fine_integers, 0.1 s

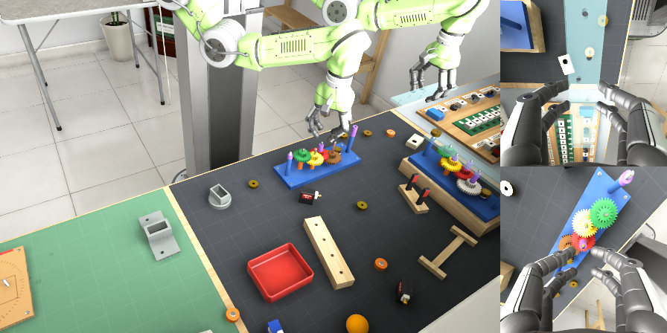R 407 54 105, -2 3 -100, -82 -58 0, 21, tips 19 -19 146, 18 19 147, -18 19 147, -18 -19 146. L 427 396 148, 0 -1 -100, -100 1 0, 38, tips 19 26 146, 18 -27 146, -18 -27 146, -18 26 145. Base. Camera 952 -526 688, -61 39 -69, 50 87 6
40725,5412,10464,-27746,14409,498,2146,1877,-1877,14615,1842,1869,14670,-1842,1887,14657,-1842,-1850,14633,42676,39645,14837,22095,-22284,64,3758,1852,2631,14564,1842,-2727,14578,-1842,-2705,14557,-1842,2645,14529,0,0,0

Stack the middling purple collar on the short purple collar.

40744,5421,10142,-27744,14410,488,2154,1875,-1862,14611,1842,1901,14679,-1842,1945,14657,-1842,-1882,14643,42700,39654,14848,22100,-22289,49,2269,1852,422,13761,1842,729,13101,-1842,789,13062,-1842,-700,13150,-15,11,1
